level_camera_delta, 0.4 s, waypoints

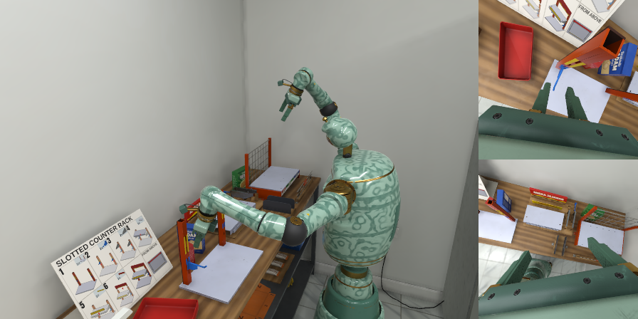R 212 301 1626, -44 87 21, 4 -21 98, 110. L -172 658 1040, -31 93 20, 23 -13 96, 30. Base. Camera 900, -1 31 95, 100 3 0

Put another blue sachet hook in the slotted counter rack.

R500500499 L499500499500499500500 B501497494
